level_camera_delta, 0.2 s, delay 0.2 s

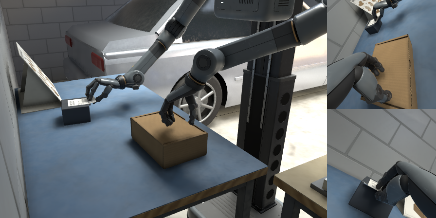R -314 423 1162, -60 68 -41, -66 -72 -22, 7, tips 17 33 124, 24 55 126, 6 59 125, -14 58 121. L 54 385 848, 8 100 -5, 91 -10 -41, 52, tips 17 -13 123, 27 -81 124, 6 -81 125, -16 -81 121. Base. Camera 1306, 0 38 93, 100 1 0

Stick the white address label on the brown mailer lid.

R500501500500500500493t501510497i499493497m500498498r500496500 L496496473500524494501t500499500i500499500m500500499r500500500
